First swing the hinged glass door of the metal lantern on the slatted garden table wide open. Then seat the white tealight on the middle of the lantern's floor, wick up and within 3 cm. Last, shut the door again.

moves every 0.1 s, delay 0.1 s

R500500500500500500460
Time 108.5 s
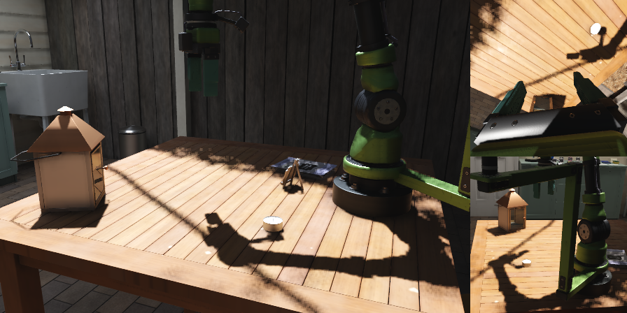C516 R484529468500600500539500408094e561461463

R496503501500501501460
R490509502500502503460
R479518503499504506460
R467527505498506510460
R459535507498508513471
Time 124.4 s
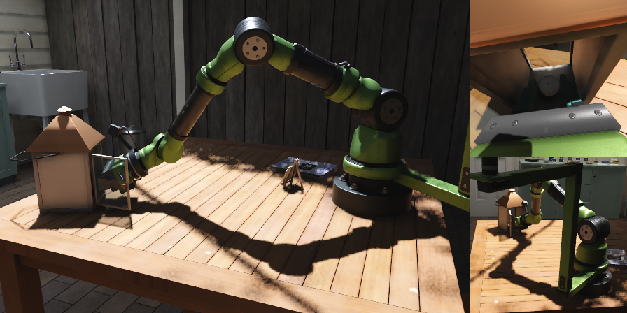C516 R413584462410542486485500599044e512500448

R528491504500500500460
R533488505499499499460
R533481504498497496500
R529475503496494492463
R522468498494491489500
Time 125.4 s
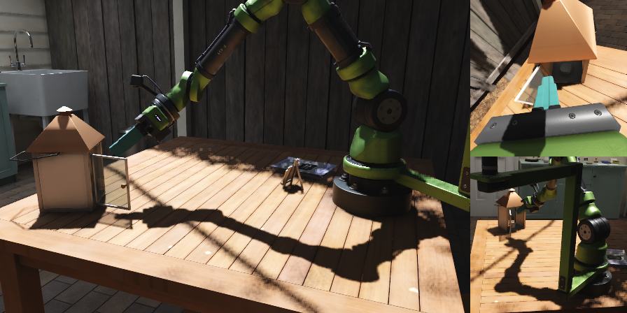C516 R436557457432563462466519592000e534473458

R500491463511493481500
R499502465517495481500
R500514472521497481500
R502522481524499481500
R504526490523499482500
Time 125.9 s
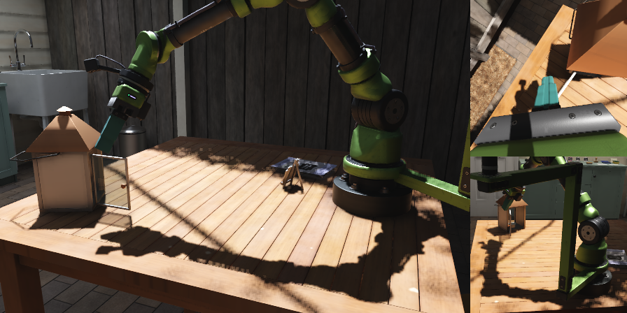C516 R436557438464591479462506592000e529482439

R505526497521499484500
R504520501515499489500
R503513502509499493500
R501506502504500496500
R500502501
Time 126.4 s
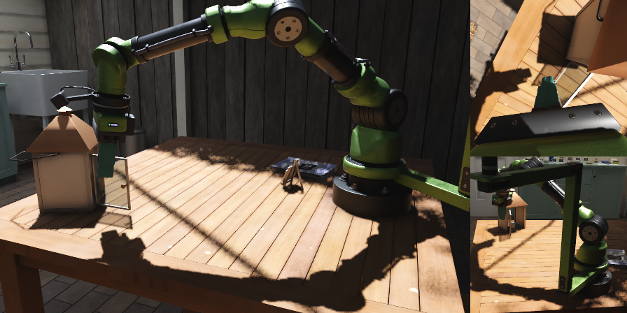C516 R438567437485599506460489591000e523493431

R500501501500500500500
R500500500
hold
R501500502
R503500506500500501500
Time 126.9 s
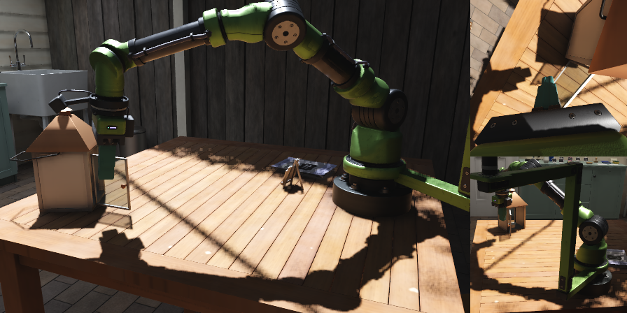C516 R438568437486599507460488591000e522494431

R506500511499500502500
R508500516498500503500
R508500520497501505500
R507500522497501506500
R505500524497502507500
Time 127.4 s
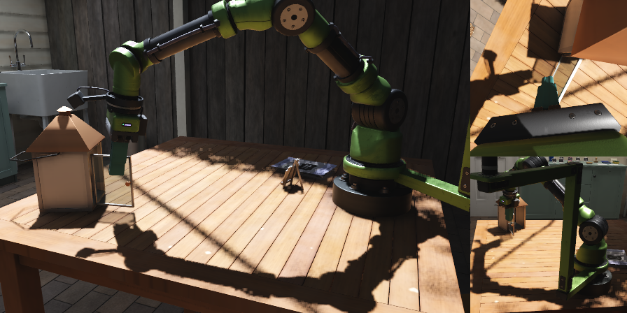C516 R442568447478598503461489591000e527486434

R503500525496502508500
R498499526495501509500
R494499526495501509500
R489500524494502510500
R486501521494502510500
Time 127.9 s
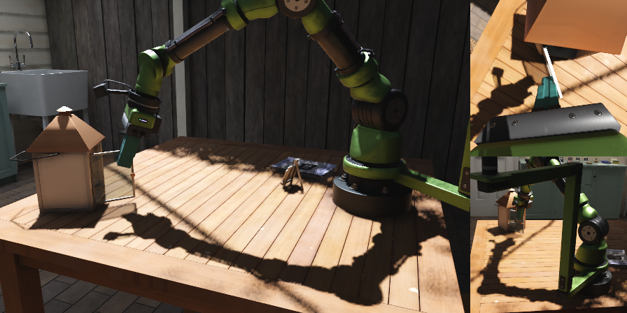C516 R440568460462592495466491594000e529480444

R482500519494502510500
R481500515494501509500
R482499511496501508500
R485499507497501507500
R488500504497501504500
